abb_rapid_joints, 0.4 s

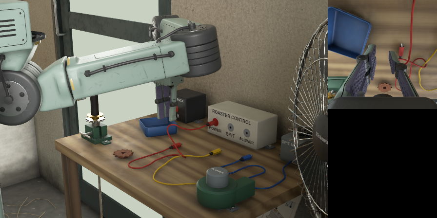R joints 35 100 -90 100 -81 88 -114, 724 135 86, 1 0 -100, -2 -100 0, 25. Torso joints 618. Base. Camera -125 -869 520, 61 73 -30, 77 -64 -2
MoveAbsJ [35.1,99.7,-90.0,100.0,-81.1,88.2,-114.2], vmax, fine, tool0;
g_MoveTo 25.5;
Set_torso [617.6];
Set_base [0.0,0.0,0.0];

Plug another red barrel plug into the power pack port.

MoveAbsJ [36.7,98.0,-91.9,106.3,-82.9,85.9,-109.7], vmax, fine, tool0;
Set_base [0.2,0.0,0.0];
